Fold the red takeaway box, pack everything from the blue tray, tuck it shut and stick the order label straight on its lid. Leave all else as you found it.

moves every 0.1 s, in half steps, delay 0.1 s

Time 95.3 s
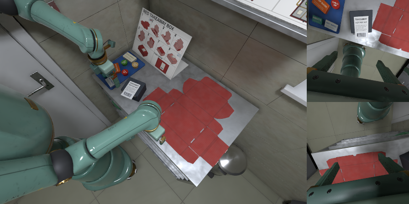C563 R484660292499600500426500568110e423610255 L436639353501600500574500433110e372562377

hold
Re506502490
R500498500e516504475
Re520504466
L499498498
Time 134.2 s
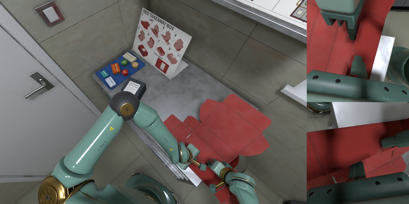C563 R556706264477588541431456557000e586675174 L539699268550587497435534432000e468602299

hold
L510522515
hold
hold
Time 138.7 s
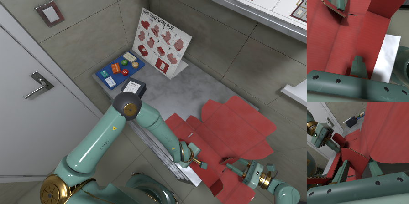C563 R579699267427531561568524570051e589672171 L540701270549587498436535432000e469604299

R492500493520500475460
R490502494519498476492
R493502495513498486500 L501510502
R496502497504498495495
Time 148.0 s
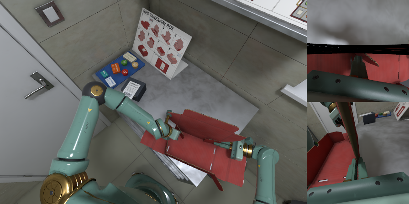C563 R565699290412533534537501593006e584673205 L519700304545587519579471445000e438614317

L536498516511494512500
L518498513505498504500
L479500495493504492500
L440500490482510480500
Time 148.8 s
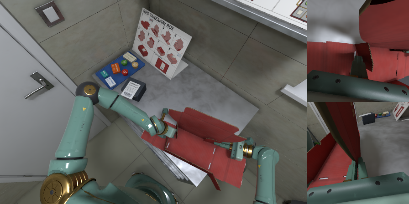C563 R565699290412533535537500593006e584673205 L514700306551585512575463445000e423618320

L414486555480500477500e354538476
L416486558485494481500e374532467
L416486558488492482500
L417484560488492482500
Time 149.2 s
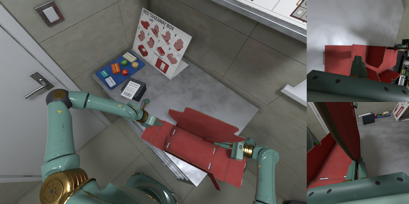C563 R565699290412533535537500593006e584673205 L494697317567574496564440452000e393624315

L417484560489492483500
L429486549490494485500
L460492527
hold
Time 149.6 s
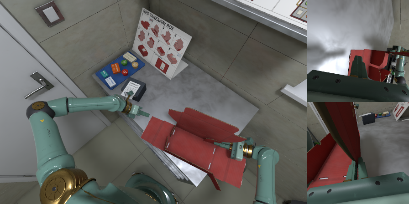C563 R565699290412533535537500593006e584673205 L477694329575566495559429461000e375631305

L502500499500500500500
L502500499
R499500498 L500504500
R499486498 L501514497
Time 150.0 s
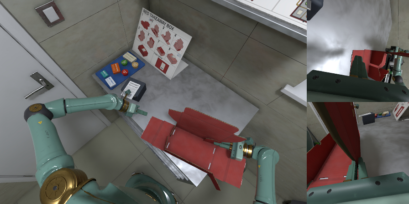C563 R565699290412533535537501593006e584673205 L475694330576564495558428461000e373631304

R499470498 L502522495500498500500
R501456497 L499526494
R501454497 L499526494
R500458500 L499526494
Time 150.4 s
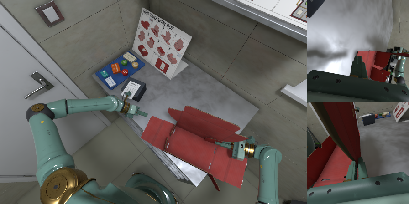C563 R565694290412534535537501593006e586672204 L475698329576564495558428462000e374633305

R500466500 L507522492
L522512486500504500500
L537502480500510500500
L543498474500514500500e535498522
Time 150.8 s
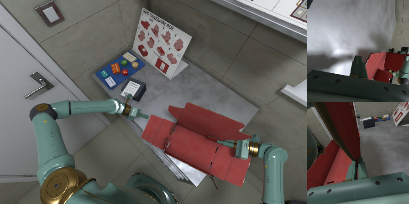C563 R565687290412534534537501593006e588669203 L477703328576564494558428461000e376634306

R500508500 L540494469499518498500e534500520
R497528499 L535482460497520495500
R494550501 L534472454497518495500
R492560502 L532460455
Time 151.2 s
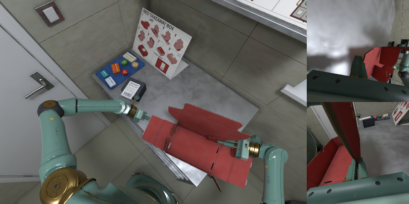C563 R566689290413535535537501593006e587670203 L485701322576563485552427456000e382635310

R494554501 L532452462
R493532499 L535452469
L532460475
L519478485
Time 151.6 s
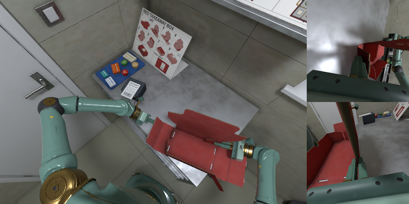C563 R565699290412533535537501593006e584673205 L492692314576562481549426454000e385630312

hold
hold
L513498482500496500540
L525494466500490500540
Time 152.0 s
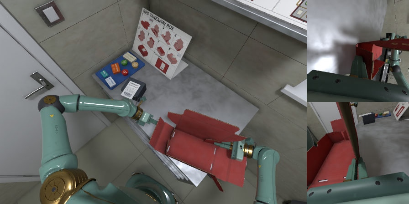C563 R565699290412533535537501593006e584673205 L494689313576562481549426454000e386628312

L539486463500492500540e544460517
L544480469500496500525e545474516
L547480474503500501500e543486515
L547482478505500502500e544492514
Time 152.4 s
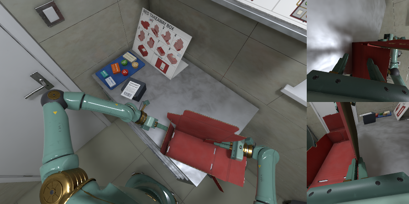C563 R565699290412533534536501593006e584673205 L501687306577562485551426456056e394622315

L547490478510498506500
L547500478516494509500
R500506500501502497500 L539512483527490519500
L528518489533484527500
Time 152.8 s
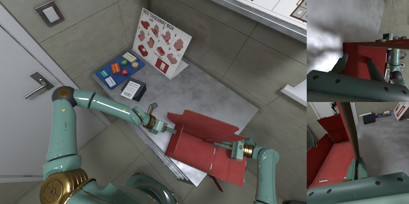C563 R565699290412533534536501593006e584673205 L511685302574566491555432452055e404622318

L520520491536480533500
L512524493536480533500
L506526494535478535500e620466491
L502530495534476536500e630464478
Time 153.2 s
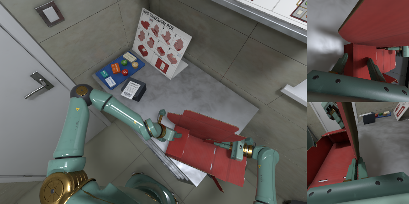C563 R565699290412533534536500593006e584673205 L516689300559579517573458446056e423621320

L497532495532474537500e632466466
L493536495528474539500
L484534500526472543500
L480526502521474541500
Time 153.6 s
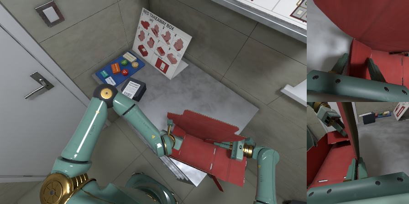C563 R565699290412533534537500593006e584673205 L516695299532584543589489455056e449615314

L487512501512482525500
L493504499504494511500
hold
hold
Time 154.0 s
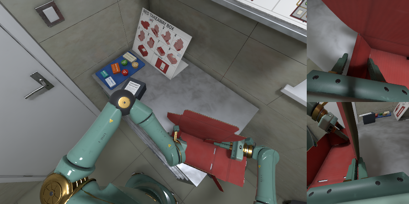C563 R565699290412533534537500593006e584673205 L514699298510584553594510467056e462612307

hold
L493504508501500502460
L487508514501498502460
L488506511501498502460
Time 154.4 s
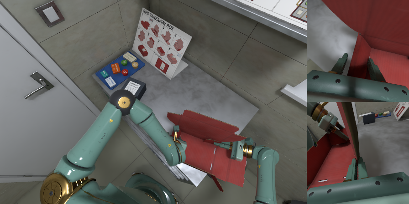C563 R565699290412533535537500593006e584673205 L513699299509584553593511466048e462612307

L492504507499500503490
L503506501496504497491
L505502502495506491480
L504500500494510485500
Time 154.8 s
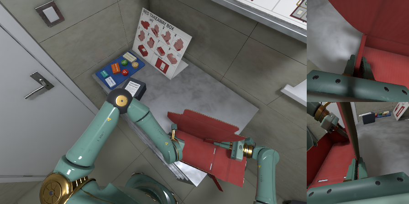C563 R565699290412533535537500593006e585673205 L512700300512584552593508464014e459613309

R496506500 L504500500492510486500
L505500497493510488500
L506498494493510488500
L504498495498504496500
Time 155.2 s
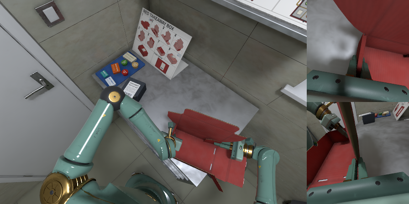C563 R565699290412533535537500593006e585673204 L512700300524585547591497458010e452616313

L501498497503498505500
L503498496502498504500
hold
hold
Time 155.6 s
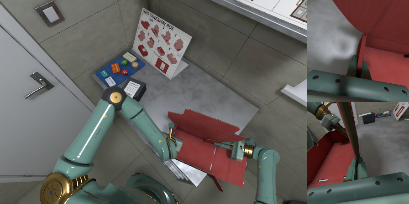C563 R565699290412533535537500593006e585673205 L512700300522585549591500460009e454615312

L502498499500500500507
L502502499
L502508499
L502514499
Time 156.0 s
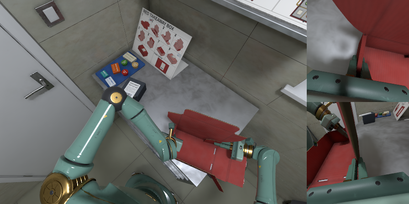C563 R565699290412533535537500593006e585673205 L512700300522585549592500460009e454615312

L502520499
L502520499
L502520499498502501500
L502518499
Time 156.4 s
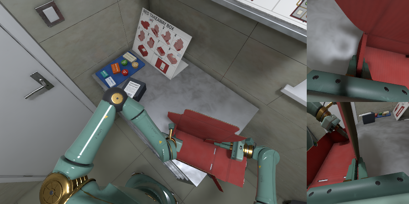C563 R565699290412533535537500593006e585673205 L512701300522584549592500460010e454616312

L502518499
L502518499500502500507
L503520501
L503522501
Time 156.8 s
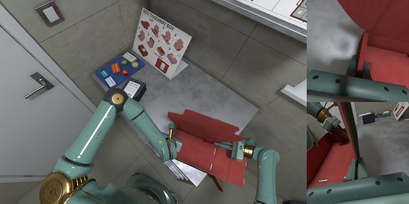C563 R565699290412533535537500593006e584673205 L512703300521585548592500460010e454617312

L503520501
hold
hold
R522500490497502495520 L504510503504502498490
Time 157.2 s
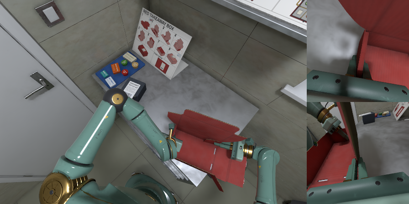C563 R565699289412533535537500593006e584673205 L512703300521586547592500460010e454618312

R549492477496504493500 L502504504
R567482468498502488500 L502502504
R564478458500500484500 L501502502
R548466442506492469500
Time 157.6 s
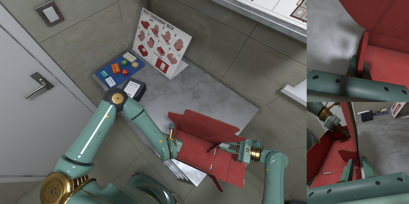C563 R572698286414537536539500592026e588670202 L513703300521586547591500459009e454618312

R534456424513482457500
R520452416515474448500
R507454414516470446500
R481466417516466446500e516468425
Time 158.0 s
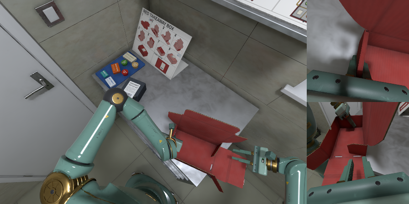C563 R582689271425558531526483595026e595662188 L513703300521586547591500459009e454618312

R456478421514462447500e509476433
R441488425509458447500e506474444
R434492427508456448500e506470453
R430496431505456451500e505474468
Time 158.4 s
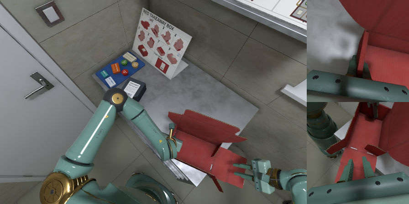C563 R575683255446581522492469595026e598656173 L513703300521586547591500459009e454618312

R424504432503458455500e504482482
R419510435500458459500e504490498
R424514441498462463500e503498514
R450508464498474476500e502504520
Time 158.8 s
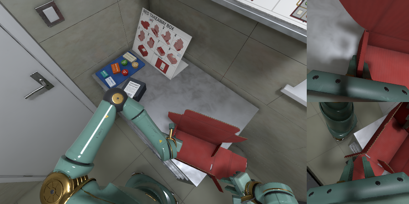C563 R560684241471595512455475585026e599652168 L513703300521586547591499459009e454618312

R481502486e500502509
hold
hold
R498500501
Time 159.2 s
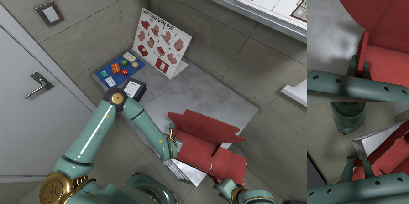C563 R554685236480598509443481580026e599652170 L513703300521586547591499459009e454618312

hold
R498516501500500500475
R497542499
R497564499 L499504503
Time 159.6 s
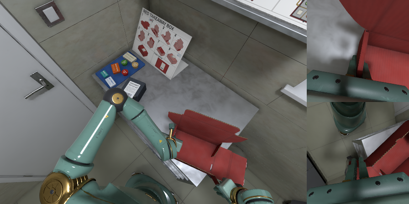C563 R554687236480598509443481580000e599652170 L513703300521586547591499459009e454618312

R499568498500502500500
R509562500500500500500
R528548501502494499500e486522475
R548530508504488498500e490512482
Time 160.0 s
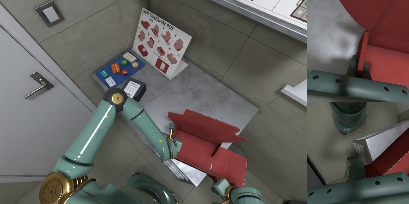C563 R555701236479597509443481580000e595659167 L513703300521586547591499459009e454618312

R562514521504484498500e498506496 L501504502504500500500
R562502537504482498500e500508521
R552498553504480498500e499520544
R534498566505480497500
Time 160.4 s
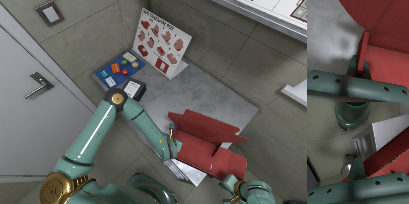C563 R566703242479597509433479572000e594661166 L513703300521586547591500459009e454618312

R513500573505480497500
R492500576505480497500
R471498571505480497500
R451498557505482497500
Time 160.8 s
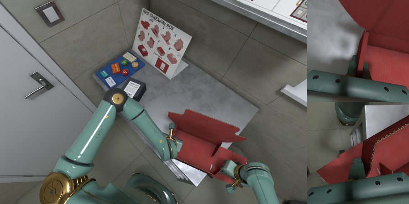C563 R568704256479597508423478560000e593667181 L513703300521586547591500460009e454618312

R436498542505480497500e480522559
R430500523505480497500e479522544
R429500505505482497500e482518526
R439500488504484498500e490512510
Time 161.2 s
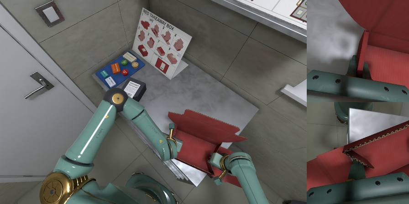C563 R555703264480598509415478548000e589671193 L513703300521586547591500460009e454618312

R453500478503488501500e494510497
R486500487501496502500
R529500511498508501500 L499504503
R563498520500512504500
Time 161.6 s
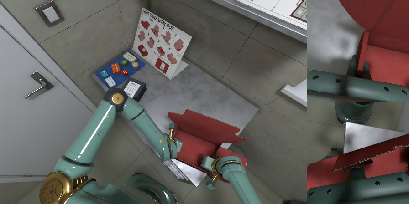C563 R549703261480597509412478543000e588673194 L513703300521586547591500459009e454618312

R582496507507506508500
R590496489513496511500e507502442
R591494479521488513500e500508434
R590494477525486516500e496508431
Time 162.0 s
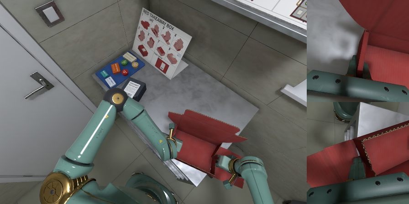C563 R565703262473595515415469543000e590671187 L513703300521586547591500459009e454618312

R590496480526490518500e495506441
R591498482525494520500e493506458
R591498482526494522500e493506472
R589496483526494522500e497502486
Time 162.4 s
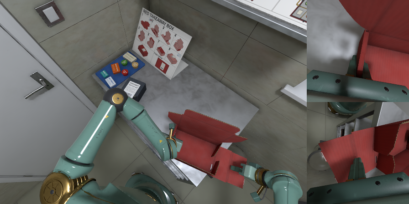C563 R582702259461588528417453531000e589673175 L513703300521586547591500459009e454618312

R589496483526494522500e501498502
R591496482524496523500e506492515
R591496482524496523500e512486530
R569496485520496516500
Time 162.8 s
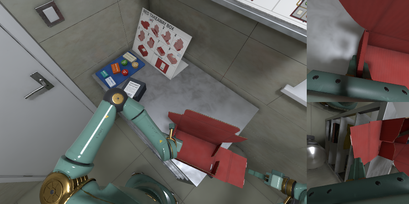C563 R604701254444571543428433516000e589672175 L513703300521586547591500459009e454618312

R533498493
hold
hold
hold
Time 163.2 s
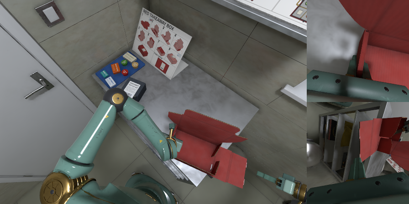C563 R611701253439565546431428510000e591670179 L513703300521586547591500459009e454618312

R500500500500500500500
R500504500500500500540
R504528500500500500540
R508556498500500500540
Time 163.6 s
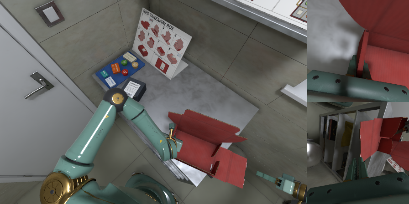C563 R611702253440565546431428510022e591670179 L513703300521586547591500459009e454618312

R509572495500502500518
R504570498
R489554506
R471536514
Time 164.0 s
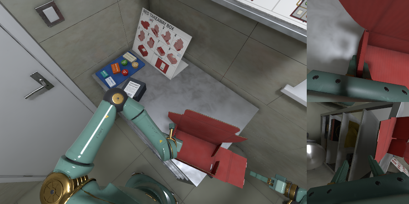C563 R612716253440564547431428510055e588674183 L513703300521586547591500459009e454618312

R454512521501500502500
R449490524500500504500
R455464522500498504500e491510489
R464444518502498504500e499500487
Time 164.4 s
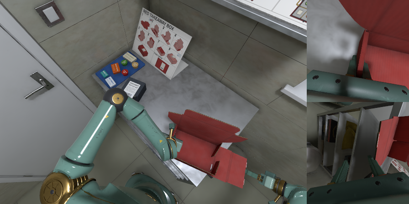C563 R603717257439564547432427511055e585678182 L513703300521586547591500459009e454618312

R466434517e505494484
R461438517e505494484
R458442519e505494488
R453444522e503494494
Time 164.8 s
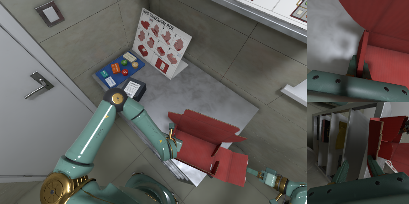C563 R597704260438562547433426510055e586677178 L512703300521586547591500459009e454618312

R454450523
R454456523
R454464523
R451468523
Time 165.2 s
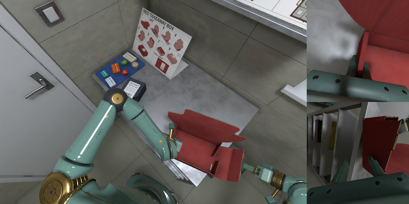C563 R587694264438562547433426509055e586676177 L512703300521586547591500459009e454618312

R451472523
R449476524e494508515
R450480525501500497500e492512518
R452484524502502495500e491512516
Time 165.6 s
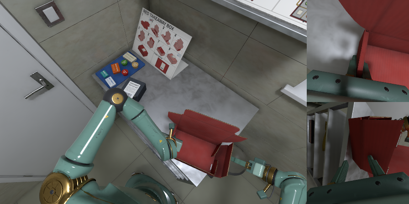C563 R577688269438562547433426509055e586677179 L512703300521586547591500459009e454618312

R452492524503504485500
R452504524503506476500
R462516519501512461500
R473524513500518450500e483520502
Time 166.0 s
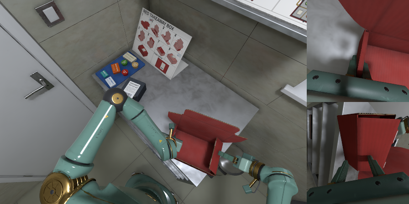C563 R567688274448569550424436511055e584679182 L512703300521586547591499459009e454618312

R481530506498524442500e481522503
R488532502497526440500e480520509
R492536498495528441500e479520516
R494540494490530444500e474522528
